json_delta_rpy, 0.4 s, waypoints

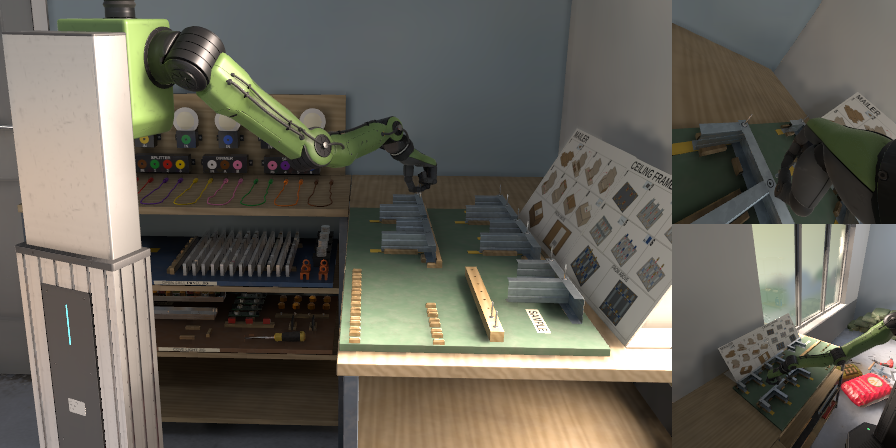R 685 -447 99, 7 -12 -99, 86 -50 12, 0, tips 18 38 106, 19 52 108, 6 43 66, -10 42 59. Base. Camera -1175 -1100 579, 86 42 -28, 44 -90 0

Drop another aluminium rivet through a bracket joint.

{"arm": {"position": {"x": -1.0, "y": -1.8, "z": -0.2}, "rotation": {"roll": 0.1, "pitch": -0.2, "yaw": -0.3}, "thumb": {"thumb_x": 1.0, "thumb_y": 2.6, "thumb_z": -1.5}, "index": {"index_x": 0.3, "index_y": -2.3, "index_z": -1.4}, "middle": {"middle_x": -0.1, "middle_y": 0.0, "middle_z": -0.1}, "ring": {"ring_x": 0.0, "ring_y": 0.0, "ring_z": -0.1}}, "base": {"forward": 0.0, "left": 0.0, "turn_left": -0.1}}
